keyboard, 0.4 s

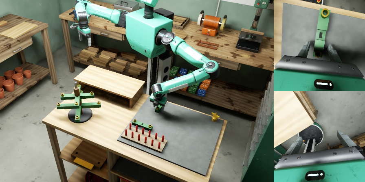R -381 1002 1868, 0 100 0, -68 0 73, 110. L 190 1277 1425, 14 95 29, 89 1 -45, 56. Base. Camera 1319, 1 62 78, 100 -2 0

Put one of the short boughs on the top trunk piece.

L> f12
